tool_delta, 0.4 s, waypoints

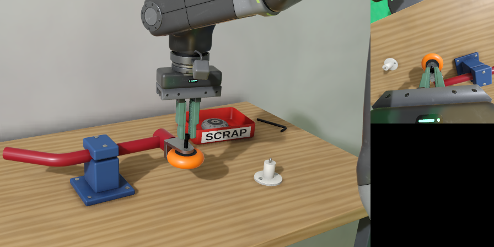R 17 343 811, 0 100 0, -96 0 -29, 10. Base. Camera 476, 2 37 93, 100 -4 0

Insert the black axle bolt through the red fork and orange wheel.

R500500509500500500490 B500500500
